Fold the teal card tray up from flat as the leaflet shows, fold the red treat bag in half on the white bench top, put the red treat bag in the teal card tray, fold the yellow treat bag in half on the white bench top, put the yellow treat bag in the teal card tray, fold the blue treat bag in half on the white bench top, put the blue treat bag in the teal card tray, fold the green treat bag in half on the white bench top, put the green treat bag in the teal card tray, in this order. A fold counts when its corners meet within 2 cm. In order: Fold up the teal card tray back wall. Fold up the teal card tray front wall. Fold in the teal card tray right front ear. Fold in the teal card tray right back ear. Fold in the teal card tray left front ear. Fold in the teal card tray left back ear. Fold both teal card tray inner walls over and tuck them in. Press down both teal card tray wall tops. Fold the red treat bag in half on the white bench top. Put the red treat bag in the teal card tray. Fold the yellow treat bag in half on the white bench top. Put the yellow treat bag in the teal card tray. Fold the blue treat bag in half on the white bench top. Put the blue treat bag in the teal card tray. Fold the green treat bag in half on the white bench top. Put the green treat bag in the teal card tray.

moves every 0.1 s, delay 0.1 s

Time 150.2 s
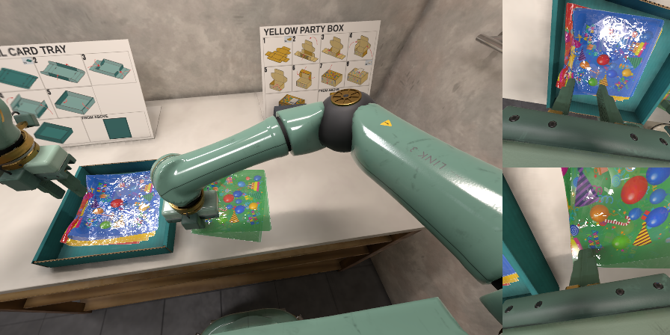C552 R468627301499600499599501515000e538552313 L399600308500600500599500511036e365546245 E492553

R510499502500495499500
R506490501500497500500
R502480501500499500500
R498471508500502500500
R495467518500505500536
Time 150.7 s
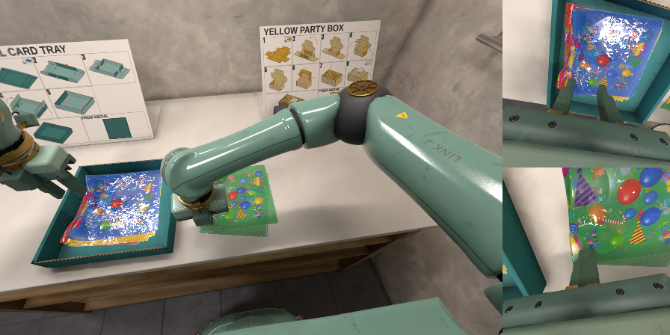C552 R472621302500600500598500521000e541546315 L399600308500600500599500511036e365546245 E492553

R491475529500507499500
R488486533500507499500
R492494522500504500500
R497498507
hold
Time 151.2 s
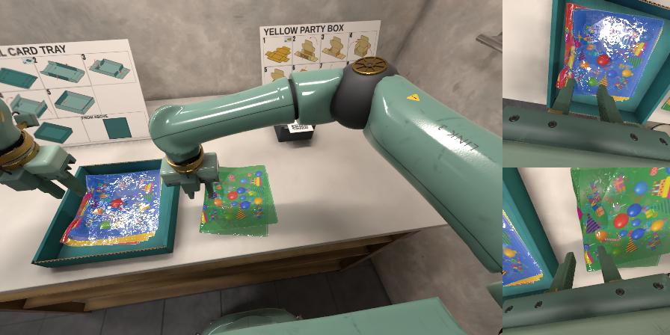C552 R467612315500600499599500512036e538542314 L399600308500600500599500511036e365546245 E492553

hold
hold
hold
R520500489499501506489
R538500477498500511478 L504499499500500500496
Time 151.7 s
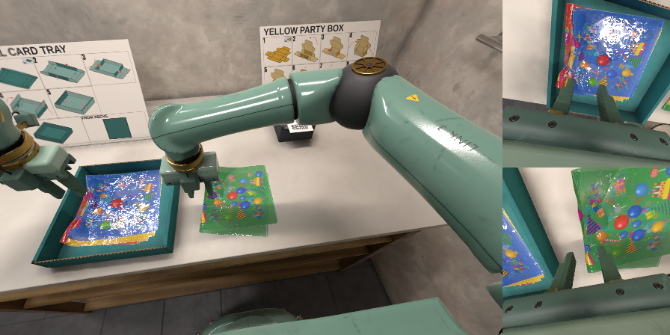C552 R471612313497600499599503511025e544542316 L399600308500600500599500511036e365546245 E492553

R545500472497500513500 L523499497
R544500472497500514495e570516498 L540500495500499500495
R542501473496499515500 L547502494
R540503473495499516500 L549503494500499500496
R537507474495499517500 L549503495
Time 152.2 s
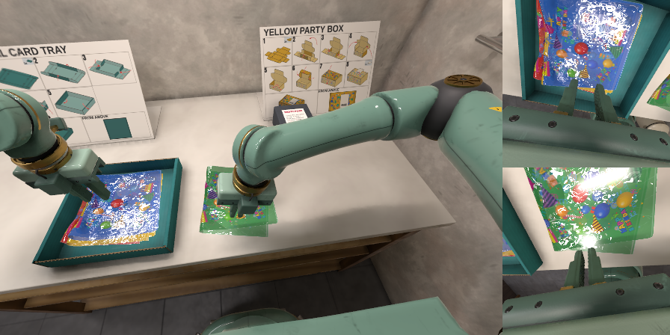C552 R494613299469595493594532511008e582551313 L419602306500600500599500513024e369548254 E492553

R534513477496499517492 L549504495500500500496
R523523483497499514500 L548505495
R511528490497500510500 L548505495500500500495
R504519496498500505500 L548506496
L548508496500499499495
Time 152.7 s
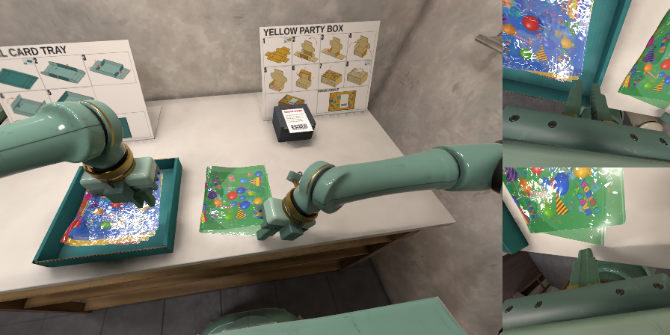C552 R504623291448585488584553509000e604563298 L446604303499600500599501513015e381550273 E492553

L548509496
R500500500 L547511496e535511528
L546515497e537515525
L542520498500499499491e536518519
L529531498e526526507
